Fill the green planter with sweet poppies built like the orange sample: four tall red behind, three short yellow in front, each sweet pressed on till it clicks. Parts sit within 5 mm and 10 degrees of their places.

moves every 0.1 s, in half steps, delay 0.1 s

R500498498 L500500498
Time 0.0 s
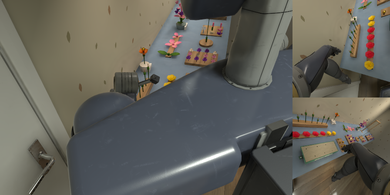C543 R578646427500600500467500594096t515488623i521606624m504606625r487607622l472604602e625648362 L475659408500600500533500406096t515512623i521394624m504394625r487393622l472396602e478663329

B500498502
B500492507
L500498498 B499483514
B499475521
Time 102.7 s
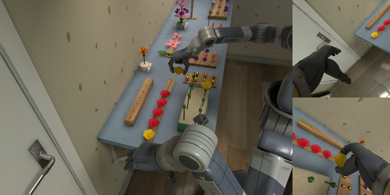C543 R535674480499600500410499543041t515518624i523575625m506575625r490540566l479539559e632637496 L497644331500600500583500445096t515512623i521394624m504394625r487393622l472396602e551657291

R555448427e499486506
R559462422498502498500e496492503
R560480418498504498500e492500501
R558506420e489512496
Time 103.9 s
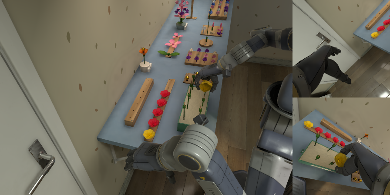C543 R560675447500600500412500547041t515518624i523575625m506575625r490540566l479539559e632642494 L497644331500600500583500445096t515512623i521394624m504394625r487393622l472396602e551657291

hold
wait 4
R504508497
R505518495
R505520495
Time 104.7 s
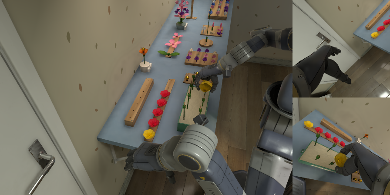C543 R560676446500600500412500547041t515518624i523575625m506575625r490540566l479539559e632642494 L497644331500600500583500445096t515512623i521394624m504394625r487393622l472396602e551657291

R503518495
R504514497
R502510500
R502508500
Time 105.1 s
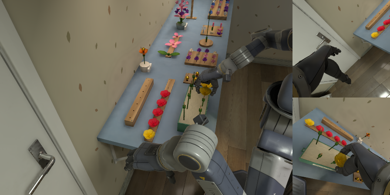C543 R560680446500600500412500547041t515518624i523575625m506575625r490540566l479539559e634644493 L497644331500600500583500445096t515512623i521394624m504394625r487393622l472396602e551657291

R502508500
hold
hold
hold
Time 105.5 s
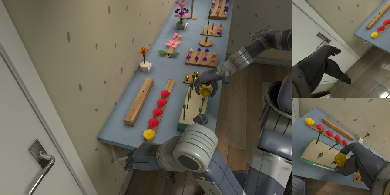C543 R560682446500600500412500547041t515518624i523575625m506575625r490540566l479539559e634645493 L497644331500600500583500445096t515512623i521394624m504394625r487393622l472396602e551657291

R502506502
R500512502
R500516502
R500518502t500495500i500504500m500505500
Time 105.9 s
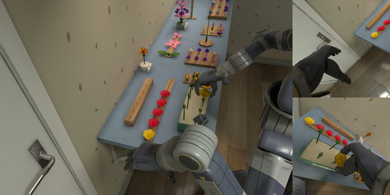C543 R560684446500600500412500547041t515518624i523575625m506575625r490540566l479539559e635645492 L497644331500600500583500445096t515512623i521394624m504394625r487393622l472396602e551657291

R502516502t500488500i500512500m500512500e504498501
R502514500i500511500
hold
Rm500502500
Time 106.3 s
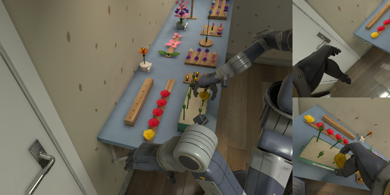C543 R560687446500600500412500547062t515508624i523586625m506586625r490540566l479539559e636645492 L497644331500600500583500445096t515512623i521394624m504394625r487393622l472396602e551657291

hold
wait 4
R502480500
R502458500
R495434497
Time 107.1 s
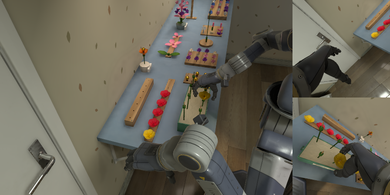C543 R560685446500600500412500547065t515506624i523587625m506587625r490540566l479539559e635645492 L497644331500600500583500445096t515512623i521394624m504394625r487393622l472396602e551657291

R485416492e440474507
R460418480e407466502
R436430467500498500500e385464488
R419450458
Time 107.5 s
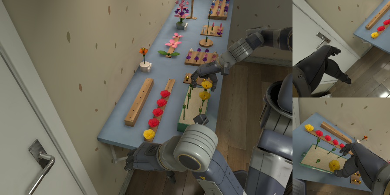C543 R555669444500600500412500547065t515506624i523587625m506587625r490540566l479539559e622640493 L497644331500600500583500445096t515512623i521394624m504394625r487393622l472396602e551657291

R410470453500498500500
R407488452
R407504452500498502500e420480456
R406518454500496502500e432484456
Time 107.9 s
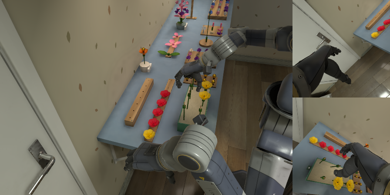C543 R535662434501600500411501545065t515506624i523587625m506587625r490540566l479539559e598635486 L497644331500600500583500445096t515512623i521394624m504394625r487393622l472396602e551657291

R408530456e440494451
R413542459500498502500e449504447
R417552460e457508446
R423566463500498502500e463512447
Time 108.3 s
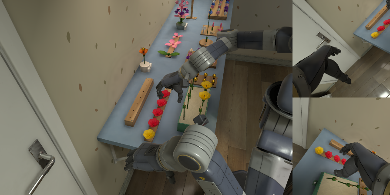C543 R515668424501600500410501544065t515506624i523587625m506587625r490540566l479539559e584632474 L497644330500600500583500445096t515512623i521394624m504394625r487393622l472396602e551657291

R430576468e472518448
R441586473501498504500e480524450
R454592479501496504500e487528453
R467596485e494532460
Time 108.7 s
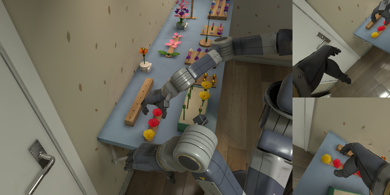C543 R499684415501600500409501543065t515506624i523587625m506587625r490540566l479539559e577636462 L497644330500600500583500445096t515512623i521394624m504394625r487393622l472396602e551657291

R478592491500498502500e499530466
R491574497e502526475
R500548502e504518487
R503524504
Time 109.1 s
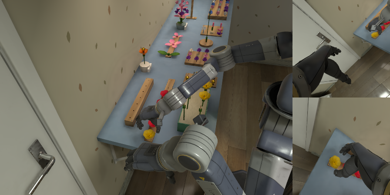C543 R493701413501600500409501541065t515506624i523587625m506587625r490540566l479539559e576642454 L497644331500600500583500445096t515512623i521394624m504394625r487393622l472396602e551657291

hold
hold
hold
hold
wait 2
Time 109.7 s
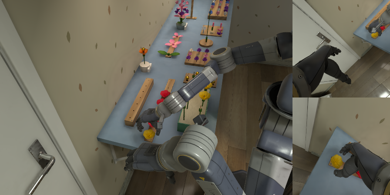C543 R493706413500600500409500541065t515506624i523587625m506587625r490540566l479539559e577643454 L497644331500600500583500445096t515512623i521394624m504394625r487393622l472396602e551657291

R504518499
R504534499t500505500i500495500m500496500
R502536500500498500500t500512500i500488500m500488500
R502528500t501511500i500495500m500495500r500500499
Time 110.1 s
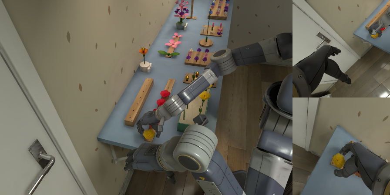C543 R493710413501600500409500541061t515509624i523584625m506585625r490540566l479539559e577644453 L497644331500600500583500445096t515512623i521394624m504394625r487393622l472396602e551657291

R502516500t500502500i500498500r499500500
Rt500503500i500497500m500497500
R504498501t501510499i500493500m500492499r500500499l500500499
Rt500502500i500497500m500497500r501500500l500500501
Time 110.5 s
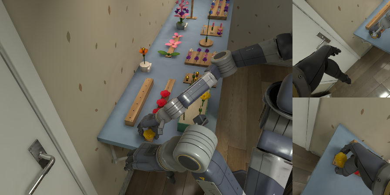C543 R493714413500600500408500540046t515516624i523578625m506578625r490540566l479539559e577646451 L497644331500600500583500445096t515512623i521394624m504394625r487393622l472396602e551657291

Rt500507499i500496499m500496499r500500499l500499500
Rt499497500i500501500m500501500r500500501l500500501
hold
Rm500501501
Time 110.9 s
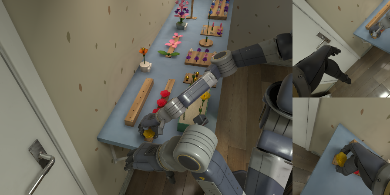C543 R493714413500600500408500540037t515521624i524574625m506574625r490540566l479539560e578646451 L497644331500600500583500445096t515512623i521394624m504394625r487393622l472396602e551657291

hold
hold
hold
R502488500
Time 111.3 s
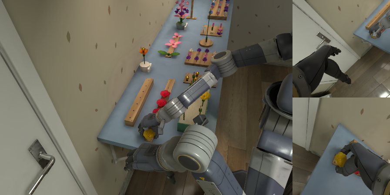C543 R493714413501600500408500540041t515519624i524575625m506575625r490540566l479539560e578646451 L497644331500600500583500445096t515512623i521394624m504394625r487393622l472396602e551657291

R502478500
R504466501
R507456503e496482515
R513440504500502500500e498476525
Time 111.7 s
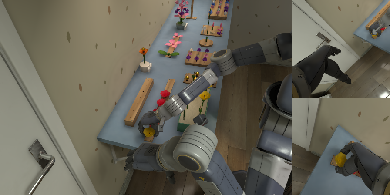C543 R493708413500600500408500540041t515519624i524575625m506575625r490540566l479539560e577645453 L497644330500600500583500445096t515512623i521394624m504394625r487393622l472396602e551657291

R525426506e503478532
R538416510500502500500e508478539
R549410513500502500500e513478543
R559412515500502500500e515478544
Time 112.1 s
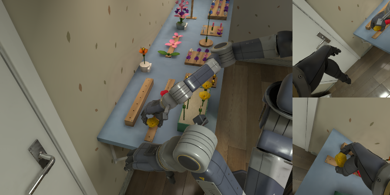C543 R499692414500600500409500542041t515519624i524575625m506575625r490540566l479539560e578640460 L497644331500600500583500445096t515512623i521394624m504394625r487393622l472396602e551657291

R566416518e517480544
R572422519500502498500e521482541
R578428520500504498500e522484539
R584436521e526488538
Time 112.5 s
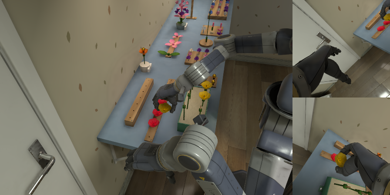C543 R514674418500600500410500543041t515519624i524575625m506575625r490540566l479539560e582636470 L497644331500600500583500445096t515512623i521394624m504394625r487393622l472396602e551657291

R589446523e530494538
R595462526500502500500e538500537
R599480527e546508535
R597506525500502498500e554520532
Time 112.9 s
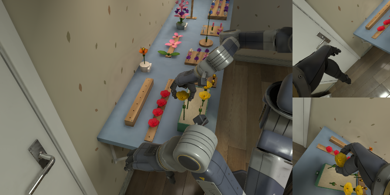C543 R530664423499600500410499544041t515519624i524575625m506575625r490540566l479539560e590635479 L497644330500600500583500445096t515512623i521394624m504394625r487393622l472396602e551657291

R589528523e559528527
R571542517500502498500e556530522
R552546512e549526515
R533540507500502498500e536520509
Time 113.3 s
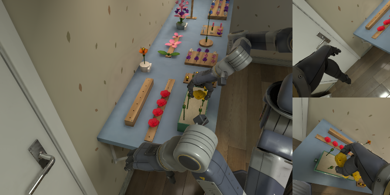C543 R550670428500600500411500546041t515519624i524575625m506575625r490540566l479539560e602640485 L497644331500600500583500445096t515512623i521394624m504394625r487393622l472396602e551657291

R519528505
R510514502
hold
hold
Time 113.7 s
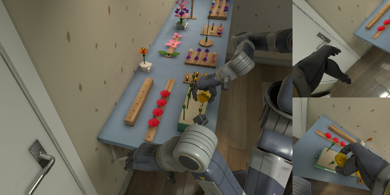C543 R554675429500600500411500546041t515519624i524575625m506575625r490540566l479539560e608643487 L497644331500600500583500445096t515512623i521394624m504394625r487393622l472396602e551657291

hold
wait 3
R500508502
R500518502
R500520500
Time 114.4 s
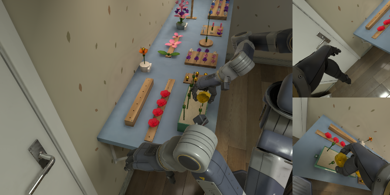C543 R554676429501600500411501546041t515519624i524575625m506575625r490540566l479539560e608643487 L497644331500600500583500445096t515512623i521394624m504394625r487393622l472396602e551657291

R500518500
R500514502
R502508500
R502508500
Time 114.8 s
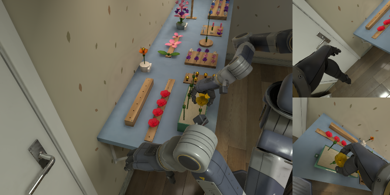C543 R553680429500600500411501546041t515519624i524575625m506575625r490540566l479539560e610645487 L497644331500600500583500445096t515512623i521394624m504394625r487393622l472396602e551657291

R502508500
hold
hold
hold
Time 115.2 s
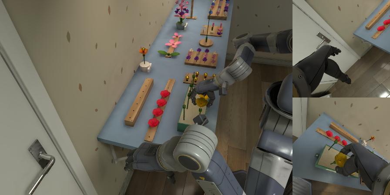C543 R553682429500600500411501546041t515519624i524575625m506575625r490540566l479539560e611645486 L497644331500600500583500445096t515512623i521394624m504394625r487393622l472396602e551657291

R502506502
R502512502
R502518502
R502518500t500495500i500504500m500504500e504500501
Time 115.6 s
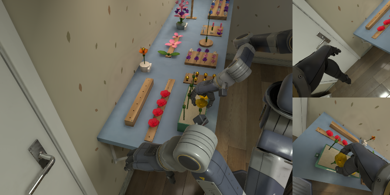C543 R553683429501600500411501546041t515519624i524575625m506575625r490540566l479539560e611646486 L497644331500600500583500445096t515512623i521394624m504394625r487393622l472396602e551657291

R502516500t500488500i500512500m500512500e502498502
R502512500i500511500
hold
hold
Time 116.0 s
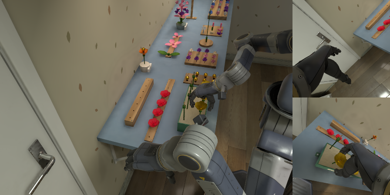C543 R553687429501600500411501546062t515509624i524586625m506586626r490540566l479539560e612646487 L497644331500600500583500445096t515512623i521394624m504394625r487393622l472396602e551657291

hold
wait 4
R504482499
R502460502t500506500i500495500m500496500
R503434506t500514500i500488500m500488500
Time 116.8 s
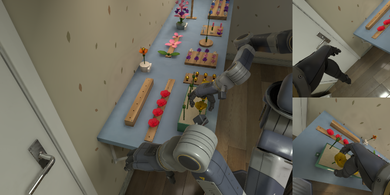C543 R553686429500600500411500546064t515507624i524587625m506587625r490540566l479539560e612646487 L497644331500600500583500445096t515512623i521394624m504394625r487393622l472396602e551657291

R502414514i500488500m500488500e479468509
R501410532500498500500t500511500i500488500m500488500e495458521
R501418557500496500500t501501500i500498500m500498499
R502438581500496500500t501513498i499493499m500493498r500500498l500500498
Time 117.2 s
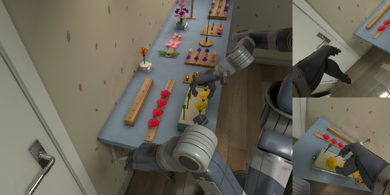C543 R553669433500600500411500546039t515520624i524574625m506574626r490540566l479539560e609640489 L497644330500600500583500445096t515512623i521394624m504394625r487393622l472396602e551657291

R501460595t500502500i500496500m500496500r499500500l500500499
R500482603500496502500t500502500r499500500
R501500607t500504500i500498500m500498500r500500501e601500515
R500514605500496500500t502519495i499491498m500492497r500501498l501500498e594504506
